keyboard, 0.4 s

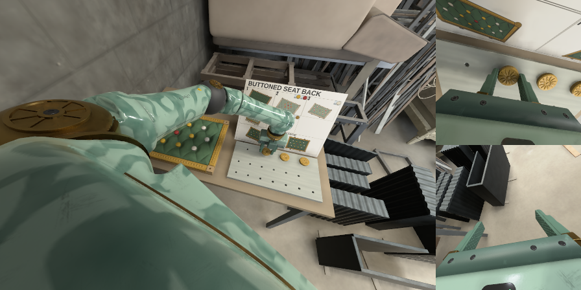R 397 823 -380, 70 68 22, 10 21 -97, 110. L 236 589 388, 0 100 0, 96 0 -28, 42. Base. Head 43 54. Camera 1478, 0 81 58, 100 0 0

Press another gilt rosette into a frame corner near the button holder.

L> a37 r61 s12 x10
